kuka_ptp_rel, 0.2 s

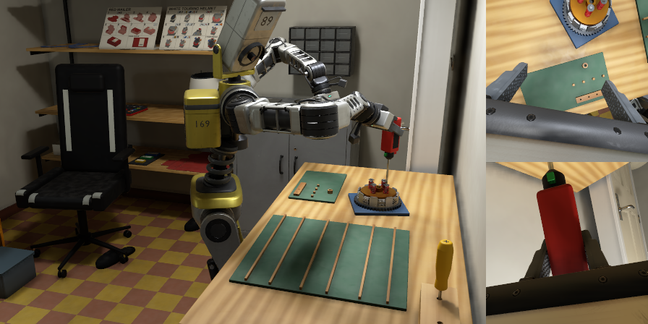R joints 105 61 -102 123 -128 39 53, 520 -140 260, 75 44 -50, -51 86 0, 42. L joints 125 43 -113 125 -80 54 -153, 392 75 224, 27 -35 -90, -79 -61 0, 110. Torso joints 469. Base. Camera -70 -1602 640, 8 95 -30, 100 -9 -1

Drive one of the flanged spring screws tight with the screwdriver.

R: GRIP(25.2)
